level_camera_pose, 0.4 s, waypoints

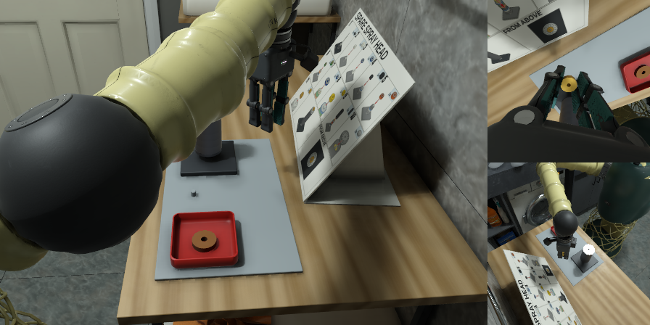R 54 392 693, 0 100 1, -65 1 -76, 25. Camera 540, 1 59 81, 100 -2 0
R513598423500600501435501424025

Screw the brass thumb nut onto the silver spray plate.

R502587428499600501516501401021
